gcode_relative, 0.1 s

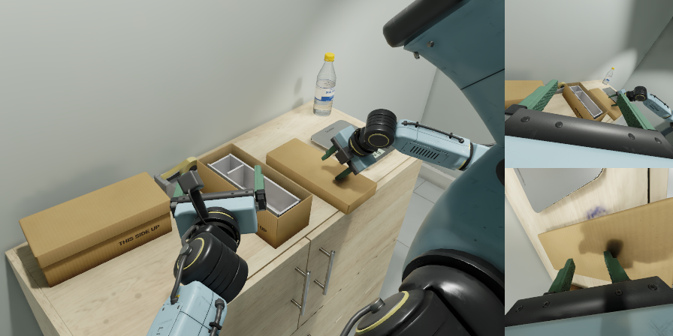R 498 -320 65, 54 -3 -84, -84 4 -54, 54. L 410 145 329, 72 -69 -11, -67 -72 15, 110. Camera -23 504 782, 56 -56 -61, -69 -72 2

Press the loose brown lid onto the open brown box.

T1 G91 G1 X-6.3 Y0.4 Z0.5 A0.0 B0.0 C0.0 S55.0
